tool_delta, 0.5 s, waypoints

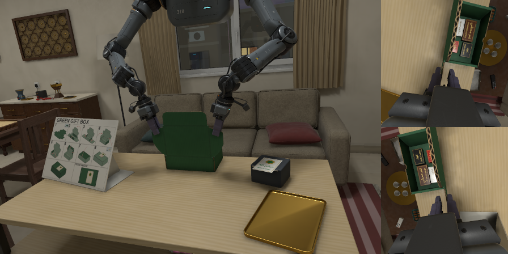R -187 358 1182, 30 95 -10, -32 0 -95, 16. L 75 358 1092, -29 95 10, 33 0 94, 20. Base. Camera 545, -3 29 96, 99 10 0

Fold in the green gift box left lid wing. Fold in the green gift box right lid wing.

R501499500498500506484 L500502500502500494480 B500500500
